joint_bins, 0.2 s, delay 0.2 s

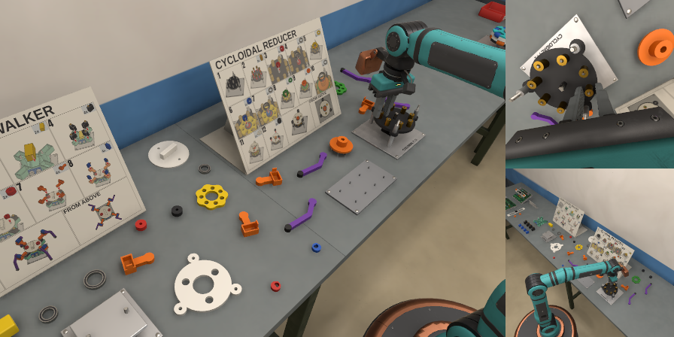R joints 2 -1 103 0 78 1, 640 -25 81, 0 0 -100, 6 100 0, 22. Base. Camera -38 772 741, 63 -36 -69, -43 -90 7

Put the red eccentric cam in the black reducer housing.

128 127 119 128 139 131 50 128 128 128
